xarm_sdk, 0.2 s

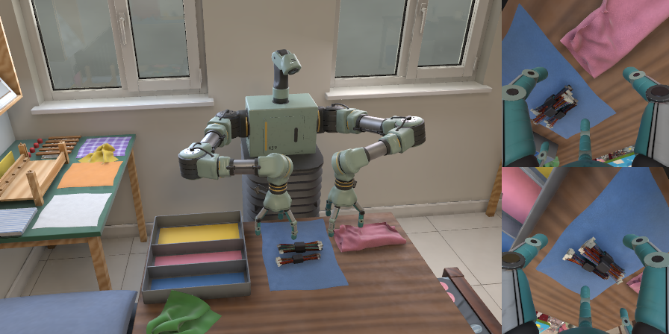R 466 -76 109, 0 0 -100, -21 98 0, 122, tips 0 -69 147, 60 35 147, -60 34 147. L 466 143 108, 0 0 -100, 18 98 0, 122, tips 0 69 147, 60 -35 147, -59 -35 147. Base. Camera 1643 -266 973, -88 8 -47, 10 100 -2
right.set_servo_cartesian([466.5, -76.5, 109.4, 179.8, 0.2, -167.9])
right.set_gripper_position(732)
right.move_thumb(0.0, -69.2, 146.9)
right.move_index(59.6, 34.7, 146.8)
right.move_middle(-60.2, 34.4, 147.0)
left.set_servo_cartesian([465.6, 142.9, 108.2, -179.9, 0.0, 169.8])
left.set_gripper_position(728)
left.move_thumb(0.0, 69.1, 146.8)
left.move_index(59.6, -34.5, 146.6)
left.move_middle(-59.1, -34.6, 146.8)
base.move(0.0, 0.0, 0.0)

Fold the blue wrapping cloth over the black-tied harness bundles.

right.set_servo_cartesian([477.4, -76.1, 109.2, 179.8, 0.1, -168.4])
right.set_gripper_position(626)
right.move_thumb(0.0, -57.2, 146.9)
right.move_index(49.6, 28.7, 146.8)
right.move_middle(-50.2, 29.4, 147.0)
left.set_servo_cartesian([476.6, 136.9, 107.9, -179.8, 0.0, 170.3])
left.set_gripper_position(615)
left.move_thumb(0.0, 56.1, 146.8)
left.move_index(49.6, -28.5, 146.6)
left.move_middle(-49.1, -28.6, 146.8)
base.move(-0.1, 0.2, 0.0)
